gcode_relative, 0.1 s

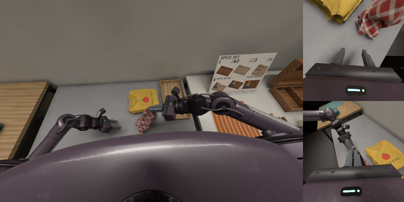R 317 -28 1074, 22 85 -48, 93 -34 -17, 3. L 324 211 840, 11 -60 -79, -79 -53 29, 51. Base. Head -6 62. Camera 118 -6 1534, 47 -5 -88, -10 -100 0

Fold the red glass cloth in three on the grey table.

T1 G91 G1 X0.3 Y0.2 Z0.5 A0.1 B-0.4 C0.3 S5.0
T2 G91 G1 X-0.3 Y0.0 Z-0.4 A0.0 B0.0 C0.0 S52.2
